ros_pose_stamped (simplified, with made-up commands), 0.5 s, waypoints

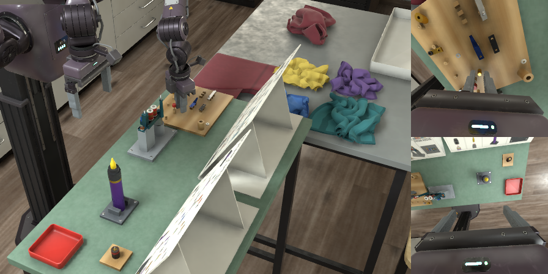R 442 -289 328, 0 0 -100, 0 -100 0, 110. L 448 132 35, 0 1 -100, 87 -49 0, 19. Base. Camera 1134 -1083 1047, -34 69 -63, 90 44 0
right_pose: {position: {x: 0.4418, y: -0.2887, z: 0.3278}, orientation: {x: -1.000, y: 0.000, z: 0.001, w: 0.000}}
right_gripper: {position: 0.1100}
left_pose: {position: {x: 0.4476, y: 0.1315, z: 0.0351}, orientation: {x: -0.864, y: -0.503, z: -0.002, w: 0.002}}
left_gripper: {position: 0.0194}
base: {forward: 0.0000, left: 0.0000, turn_left: 0.000}

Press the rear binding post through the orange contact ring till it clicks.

right_pose: {position: {x: 0.4418, y: -0.2885, z: 0.3278}, orientation: {x: -1.000, y: 0.000, z: 0.001, w: 0.000}}
left_pose: {position: {x: 0.4477, y: 0.1320, z: 0.0302}, orientation: {x: -0.864, y: -0.503, z: -0.003, w: 0.002}}
left_gripper: {position: 0.0074}
base: {forward: 0.0000, left: 0.0001, turn_left: 0.000}
